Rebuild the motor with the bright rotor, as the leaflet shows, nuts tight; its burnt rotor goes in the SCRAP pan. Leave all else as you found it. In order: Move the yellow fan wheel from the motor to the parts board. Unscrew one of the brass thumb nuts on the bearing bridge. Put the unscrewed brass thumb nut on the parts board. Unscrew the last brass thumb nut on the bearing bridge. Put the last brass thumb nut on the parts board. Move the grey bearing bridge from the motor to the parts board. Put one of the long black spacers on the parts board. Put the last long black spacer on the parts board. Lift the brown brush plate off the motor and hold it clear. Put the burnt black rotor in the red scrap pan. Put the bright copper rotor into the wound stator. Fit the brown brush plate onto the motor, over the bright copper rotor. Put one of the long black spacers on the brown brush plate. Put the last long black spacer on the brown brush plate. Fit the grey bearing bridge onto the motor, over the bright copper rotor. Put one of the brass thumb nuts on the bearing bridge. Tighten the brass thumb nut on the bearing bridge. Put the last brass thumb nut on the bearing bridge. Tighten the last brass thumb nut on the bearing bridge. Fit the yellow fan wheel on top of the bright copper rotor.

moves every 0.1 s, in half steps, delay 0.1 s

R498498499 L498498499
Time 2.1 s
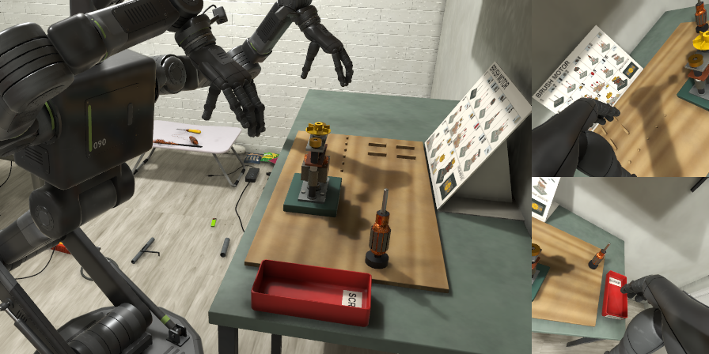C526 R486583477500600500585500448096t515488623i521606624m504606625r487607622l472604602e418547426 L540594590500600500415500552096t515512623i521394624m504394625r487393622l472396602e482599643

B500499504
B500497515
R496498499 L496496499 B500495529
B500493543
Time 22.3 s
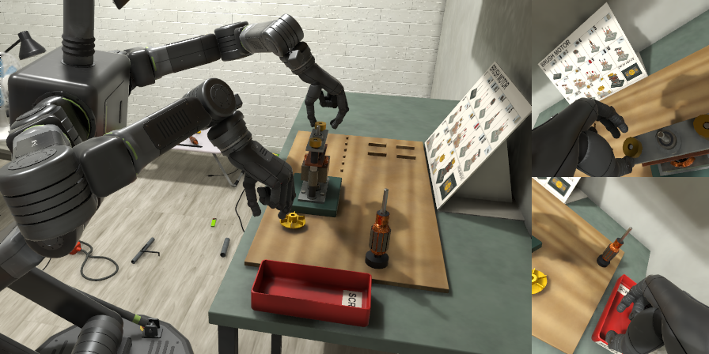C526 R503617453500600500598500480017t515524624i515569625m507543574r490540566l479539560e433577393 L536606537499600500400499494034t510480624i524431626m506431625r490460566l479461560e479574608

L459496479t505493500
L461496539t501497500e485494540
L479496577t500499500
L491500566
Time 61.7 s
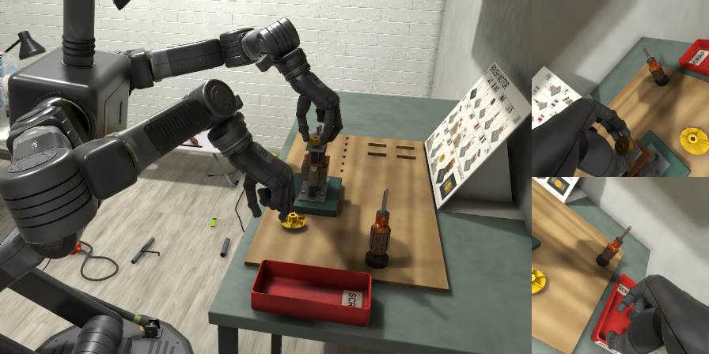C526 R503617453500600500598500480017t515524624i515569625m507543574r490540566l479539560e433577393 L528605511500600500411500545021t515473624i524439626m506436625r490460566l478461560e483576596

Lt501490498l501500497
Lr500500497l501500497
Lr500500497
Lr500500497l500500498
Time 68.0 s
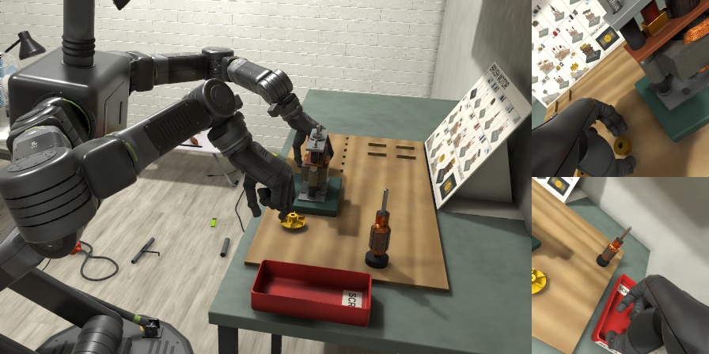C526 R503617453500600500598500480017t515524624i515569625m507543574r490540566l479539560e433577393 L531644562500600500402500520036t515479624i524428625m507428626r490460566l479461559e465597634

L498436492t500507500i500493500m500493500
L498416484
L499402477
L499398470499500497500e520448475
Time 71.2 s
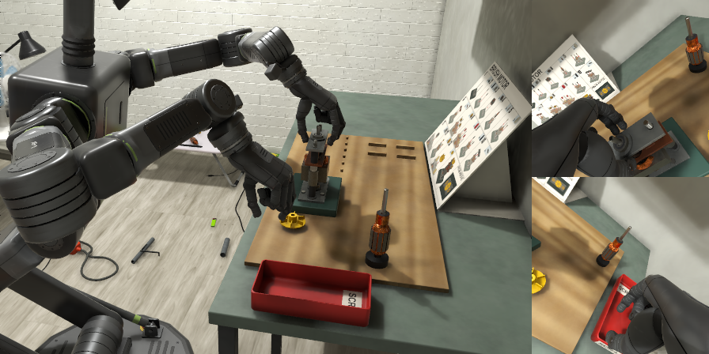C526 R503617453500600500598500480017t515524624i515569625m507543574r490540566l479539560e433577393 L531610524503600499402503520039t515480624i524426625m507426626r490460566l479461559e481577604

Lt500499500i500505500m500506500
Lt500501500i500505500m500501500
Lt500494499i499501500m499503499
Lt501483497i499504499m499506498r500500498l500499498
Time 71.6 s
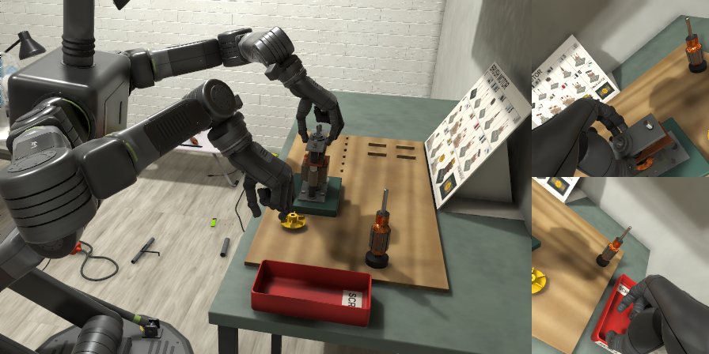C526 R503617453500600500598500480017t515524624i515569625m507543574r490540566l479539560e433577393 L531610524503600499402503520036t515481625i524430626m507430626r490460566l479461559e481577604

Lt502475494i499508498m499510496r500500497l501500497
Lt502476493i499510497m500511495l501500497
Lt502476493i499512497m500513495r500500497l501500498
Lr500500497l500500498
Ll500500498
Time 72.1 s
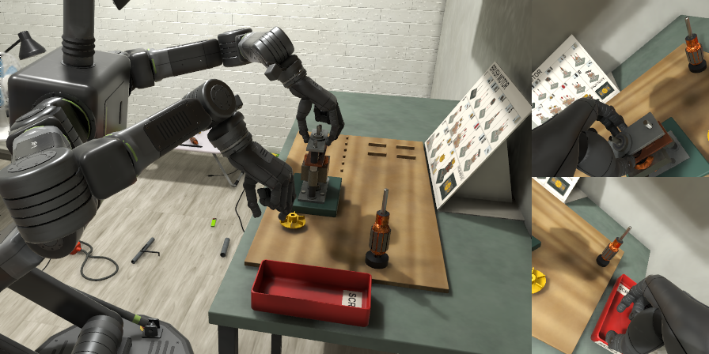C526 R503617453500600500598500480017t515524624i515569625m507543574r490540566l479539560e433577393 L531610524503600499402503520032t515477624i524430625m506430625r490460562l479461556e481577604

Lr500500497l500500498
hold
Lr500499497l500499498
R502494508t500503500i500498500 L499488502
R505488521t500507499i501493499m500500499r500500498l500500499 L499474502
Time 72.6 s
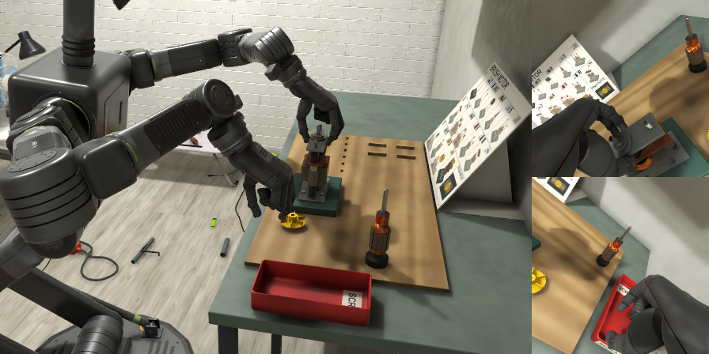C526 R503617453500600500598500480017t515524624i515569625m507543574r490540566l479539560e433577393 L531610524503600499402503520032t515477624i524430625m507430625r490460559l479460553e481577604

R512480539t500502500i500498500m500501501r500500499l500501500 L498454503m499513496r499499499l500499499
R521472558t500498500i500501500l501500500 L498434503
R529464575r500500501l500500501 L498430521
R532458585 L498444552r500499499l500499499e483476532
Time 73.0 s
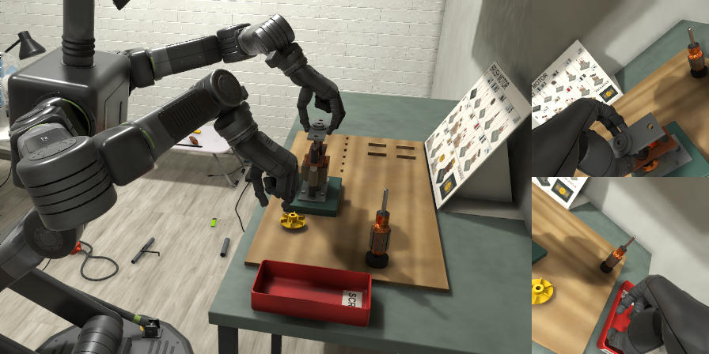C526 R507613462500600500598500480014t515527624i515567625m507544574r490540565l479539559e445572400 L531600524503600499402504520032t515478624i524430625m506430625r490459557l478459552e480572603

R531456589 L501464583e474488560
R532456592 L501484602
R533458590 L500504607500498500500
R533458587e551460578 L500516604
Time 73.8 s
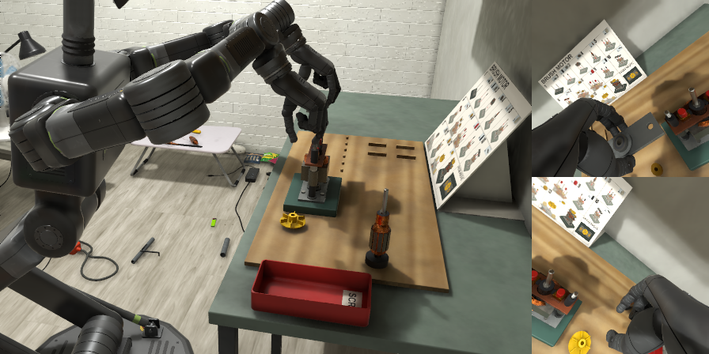C526 R522597496499600500598501480016t515525624i515568625m507544574r490540566l478539560e466557428 L532602559504600499402504519032t515478624i524430625m506430625r490458556l478458551e468578629

R525500566 L500596539e474546535
R517508543 L498596535e471540531
R509508523 L497594532e475540526
L498586525e479536520
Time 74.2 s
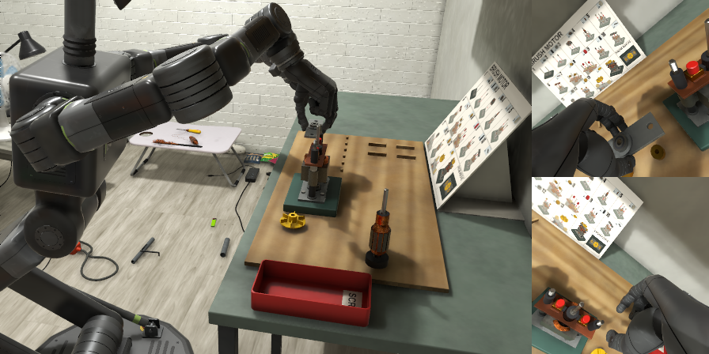C526 R528596512500600500598500480016t515525624i515568625m507544574r490540566l478539560e473556443 L533625569503600499402503519032t515478624i524430625m506430625r490458556l478458551e461590639

L499572516
L500550507
L499528502
hold
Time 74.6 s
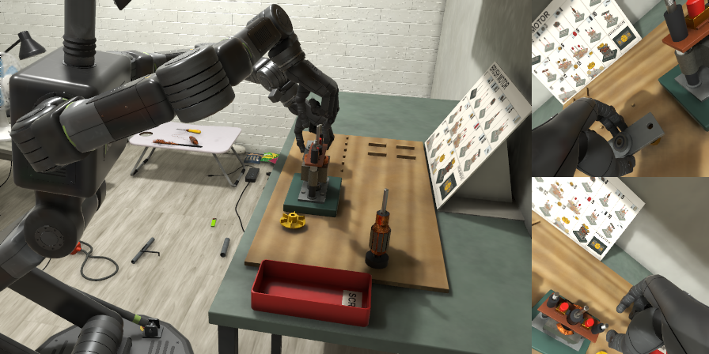C526 R528597512500600500598500480016t515525624i515568625m507544574r490540566l478539560e473556443 L533638573503600499402503519032t515478624i524430625m506430625r490458556l478458551e459595640

L497498498
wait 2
L498498499
hold
R496498495 L499498497
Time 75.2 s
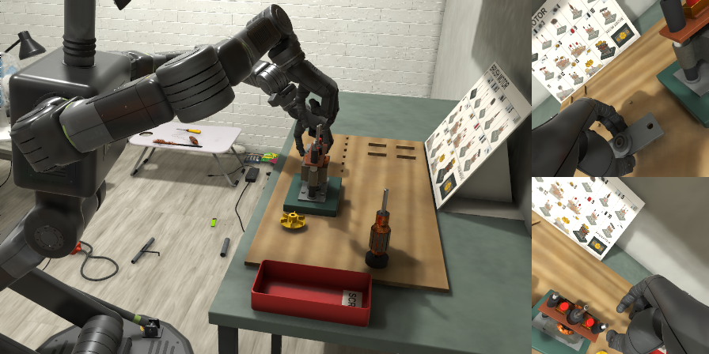C526 R528597512500600500598500480016t515525624i515568625m507544574r490540566l478539560e473557443 L533640573503600499402504519032t515478624i524430625m506430625r490458556l478458551e459596641

L498496496
R498498496 L498496496
hold
hold
R498510499 L497504498498500499500t500478494m500512496r500499500
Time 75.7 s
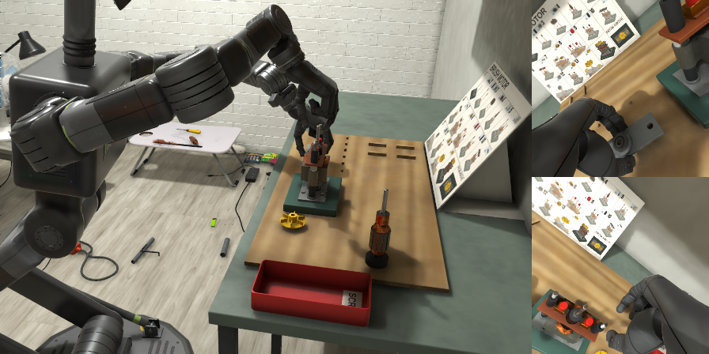C526 R528597512500600500598500480016t515525624i515568625m507544574r490540566l478539560e473557443 L533640572503600499402503519032t515478624i524430625m506430625r490458556l478458551e459596640

R498522499 L498510496497502501500t500484497i499508499m500508498
R497540498 L497508498t500495499i500503499m500503499
R499550497 Lt501500500i500499500m499500500r500501500
R498550496 L497498498t501501500i500498500m500499500
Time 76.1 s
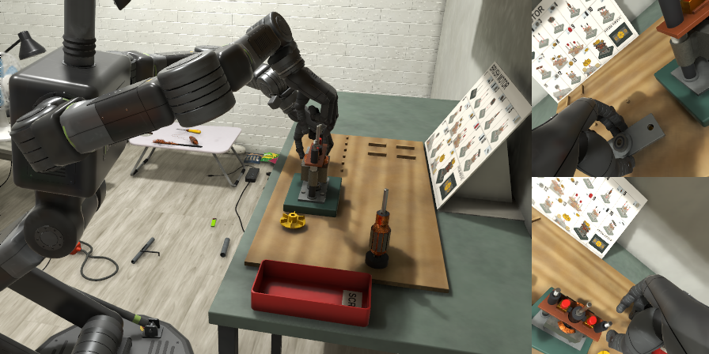C526 R528602512500600500598500480016t515525624i515568625m507544574r490540566l478539560e474559443 L533642572503600498402503520033t514478625i524430625m506430626r490457556l478458551e459597641

R497538498 Lt501501500i500498500m500498500
R496528499 Lt500502500i500498500m500498500
R498520499498500499500t500503500i500499500 L498494499t500505500i500495500m500494500r500500501l500501501
Rt500505500i500496500 L499482497t500506500i500493500m500493500r500502503
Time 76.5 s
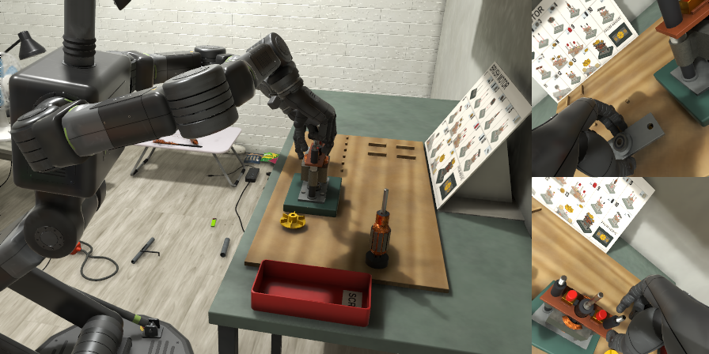C526 R528611512500600500598500480016t515525624i515568625m507544574r490540566l478539560e475563442 L533642572503600498402503520038t515480625i524427625m506427626r490458556l478458551e458597641

R498500499500500500500 L500464500r500501506l501502505
Rt500504500i500496500 L499440516t500502500r500501504l501501503
Rt500504500i500496500 L499428538502500501500m500499499r500500503l501501506
Ri500496500 L499430565r500500502
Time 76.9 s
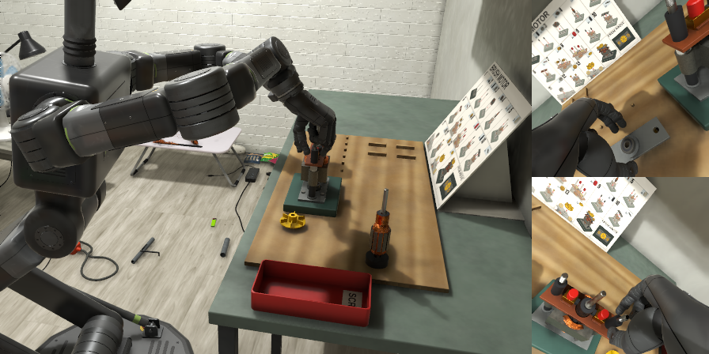C526 R528612512500600500598500480009t515530624i516564625m507544574r490540566l478539560e476563442 L533635573503600498402503520050t515486625i524421625m506421626r490460561l478460555e458594641

Rt500504500i500496500 L499440587502500504500r500500502l500501504e460472531
Rt499504500i500496500 L499450591r500500502l500500502
Rt500502499i500497499l501500499 L500454582r500500502l500500501
Rt501506498i501493498m500500498r500500498l501500498 L500466560502500501500r500500502
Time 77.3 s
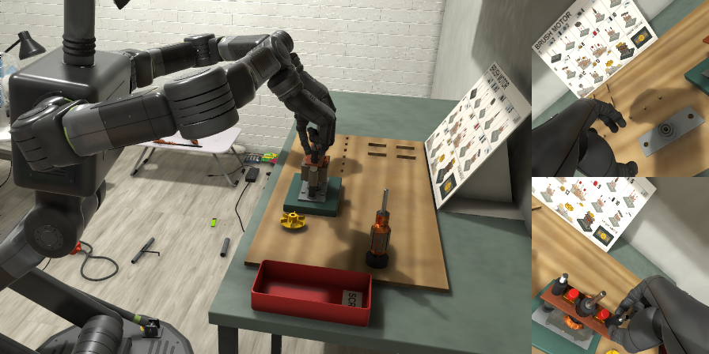C526 R528612512500600500598500480004t515533625i515561626m507544574r490540566l478539560e475563442 L533622590501600499402502520051t515486625i524421625m506420625r490460564l478461559e451589647

Rt502511496i502489496m500500497r500500497l501500497 L500476539r500500502
Rt501511497m500500497r500500497 L499486516502500501500
Rt501511497m500500497r500500497l501500497 L497492505
R497498498t500511497m500500497r500500497
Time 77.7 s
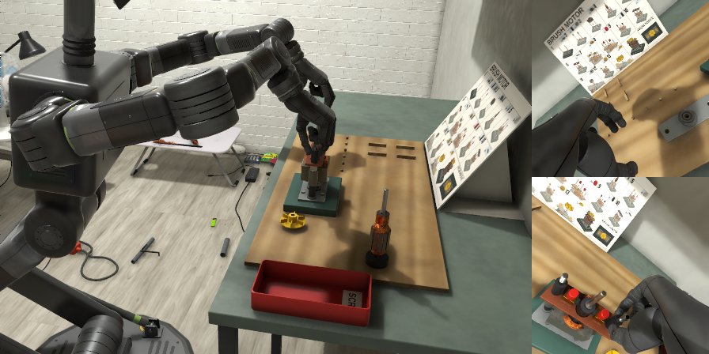C526 R528612512500600500598500480003t516534624i516559625m507544572r490540564l479539557e475563442 L534618600500600500402501520051t515486625i524421625m506420625r490460566l478461559e447588649

Rm500500497r500500497l501500498
R498496499m500500497r500500497l500500498
R498482499
R498464499m500500497r500501497l500500498
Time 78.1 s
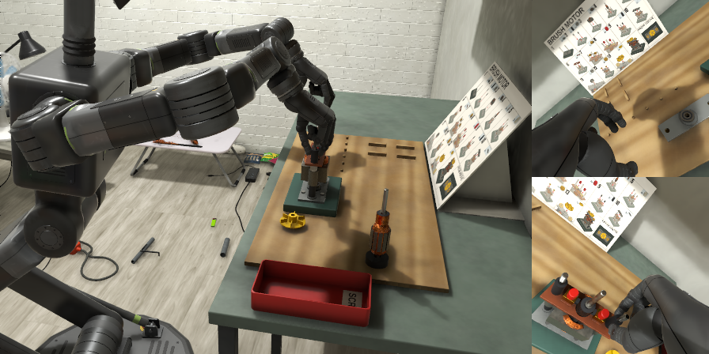C526 R528612512500600500598500480002t516534624i516560625m507544568r490540560l479539555e475563442 L534617600500600500402500520051t515486625i524421625m506420625r490460566l478461559e447588649

R497442498
R498426496m500500497l500501498
R496418492
R492424480m500501497r500501499l500501499
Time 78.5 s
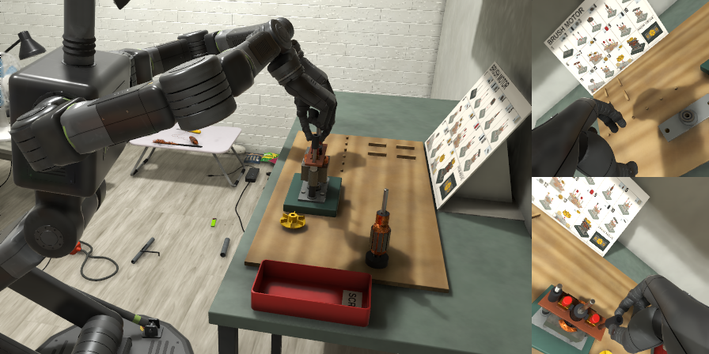C526 R528599511500600500598500480002t515534624i516560625m507545565r490541557l479540552e473557443 L534617600500600500402500520051t515486625i524421625m506420625r490460566l478461559e447588649

R480456448
R469498418e466502421
R464538410r499501499l500501499
R466564421
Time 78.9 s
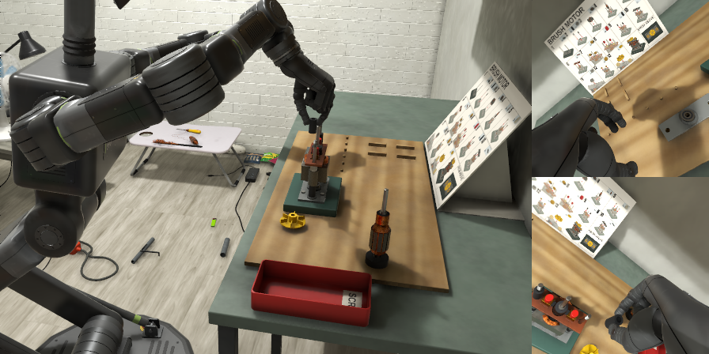C526 R525593502500600500598500480003t515534624i516560625m507545562r490541557l478541551e469555434 L534618600500600500402500520051t515486625i524421625m506420625r490460566l478461559e447588649

R471580429
R472580430
R471578429
R471576429
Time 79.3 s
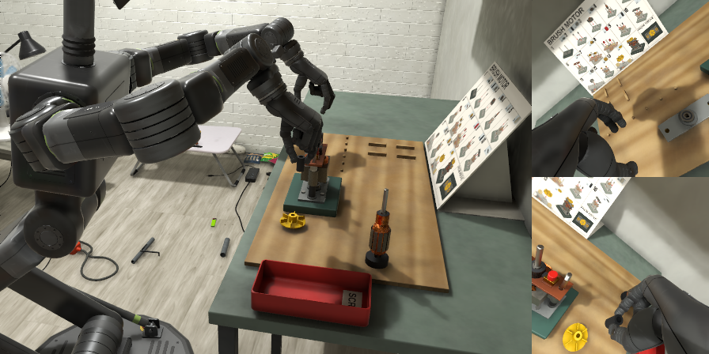C526 R517610485500600500598500480003t515534624i516560625m507545562r490542556l478541551e460567414 L534618600500600500402500520051t515486625i524421625m506420625r490460566l478461559e447588649

R471578429
R471576432
R474578439
R479574449e461536464
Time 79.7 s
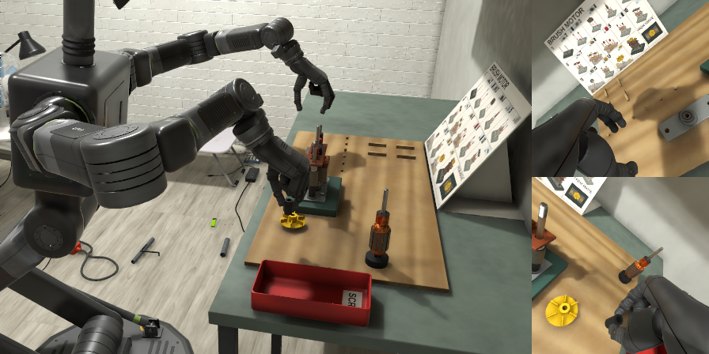C526 R512625472500600500598500480003t515534624i516560625m507545562r490542556l478541551e453575405 L534617600500600500402500520051t515486625i524421625m506420625r490460566l478461559e447588649

R487558469e477524480
R493540486e491516492
R497518498
hold
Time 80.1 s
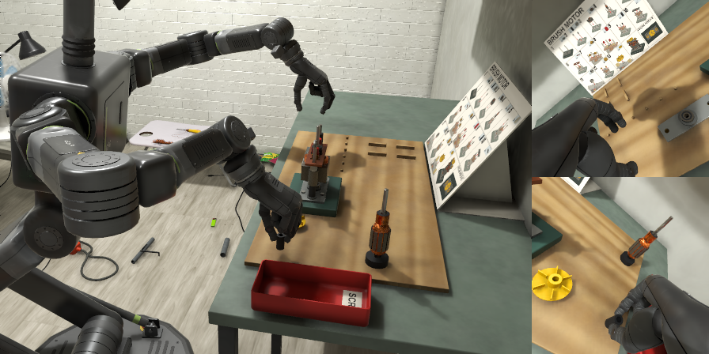C526 R509638464500600500598500480003t515534624i516560625m507545562r490542556l478541551e447581400 L534617600500600500402500520051t515486625i524421625m506420625r490460566l478461559e447588649

hold
L498498499
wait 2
R500498500
hold
R499498502
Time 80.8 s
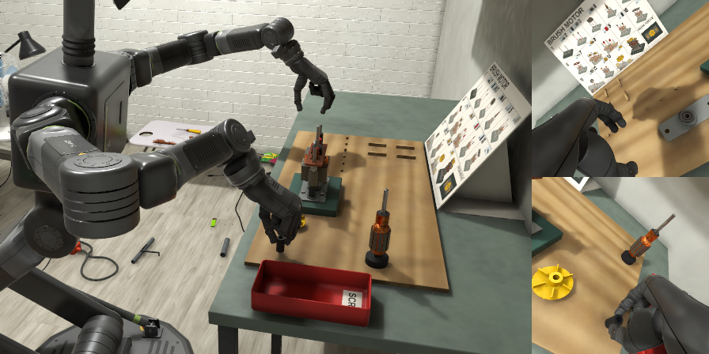C526 R509639465500600500598500480003t515534624i516560625m507545562r490542556l478541551e447581400 L534617600500600500402500520051t515486625i524421625m506420625r490460566l478461559e447588649

hold
hold
hold
R497502498498500499500
R497506498
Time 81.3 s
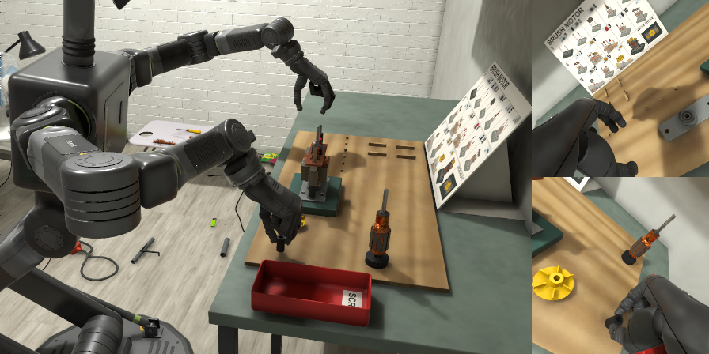C526 R509639465500600499598500480003t515534624i516560625m507545562r490542556l478541551e447581400 L534617600500600500402500520051t515486625i524421625m506420625r490460566l478461559e447588649

R497508498498500499500
R498506499t501508498i501492498r500501500
R498504499t500503499i500497499
Rt500499500i500501500r500499500
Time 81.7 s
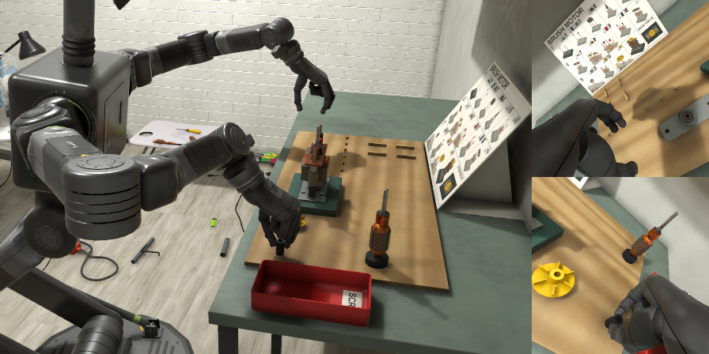C526 R509641465501600499598499480003t516534624i516560625m507545562r490543556l478541551e448582400 L534617600500600500402500520051t515486625i524421625m506420625r490460566l478461559e447588649

Ri500501500r500499500
Rt500498500i500502500
Rt500498500i500502500
Rt500494500i500506500m500500502r500500501l500499501
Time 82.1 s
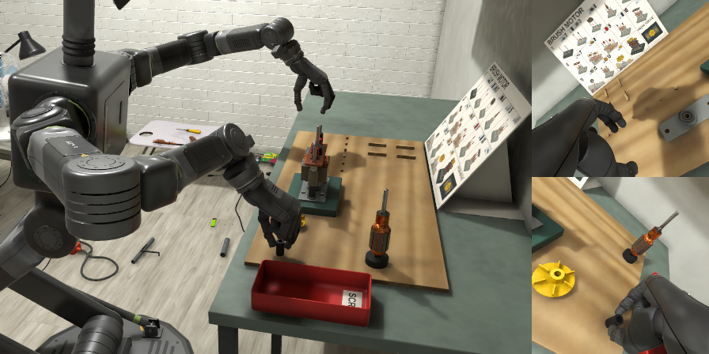C526 R509641464501600499598499480006t515532624i516562625m507545562r490542556l478541551e448582400 L534617600500600500402500520051t515486625i524421625m506420625r490460566l478461559e447588649

Rt500494500m500497504r500498503l500499503
Rm500498507r500499506l501498506
Rm499498508r500499504
Rm499500506r500500503l501500502
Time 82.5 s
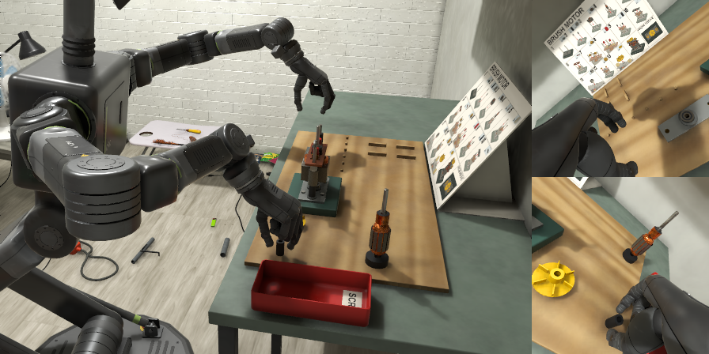C526 R509641464501600499598499480014t515526624i516568625m507543568r490540560l478539555e448582400 L534617600500600500402500520051t515486625i524421625m506420625r490460566l478461559e447588649

Rm500500502r500500502l500500502
Rm500500502r500500502
Rm500501502r500500502l501499503
Rr500500502l501500502
R498494499r500500502
R498482499m500500501r500500502
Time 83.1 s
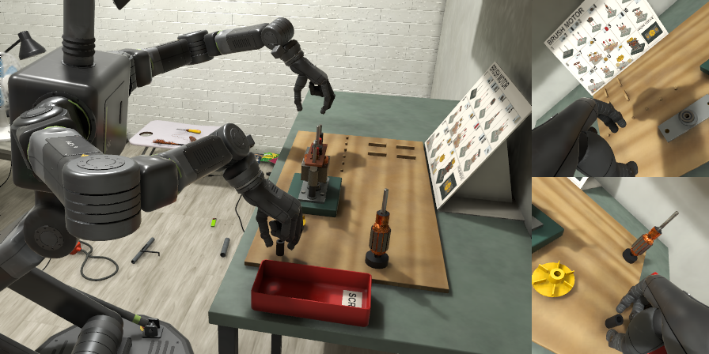C526 R509641464501600499598499480015t515526624i516568625m506543573r490540564l479539559e448582400 L534617600500600500402500520051t515486625i524421625m506420625r490460566l478461559e447588649

R499464502
R503442517
R510426536
R516418555
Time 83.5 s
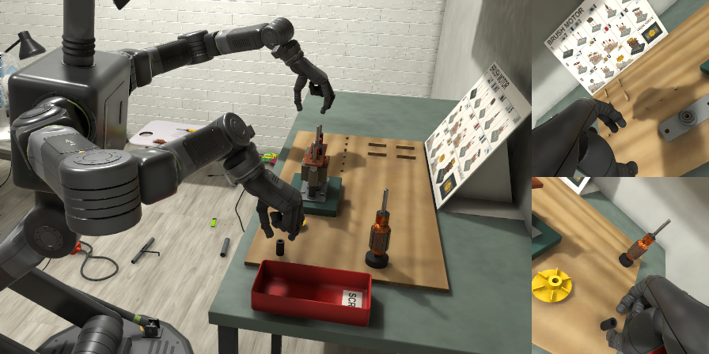C526 R509634466501600499598499480014t515526624i516568625m506543574r490540566l479539559e448579401 L534617599500600500402500520051t515486625i524421625m506420625r490460566l478461559e447588649

R520422570e551448554
R522422575
R522422575
R523424573
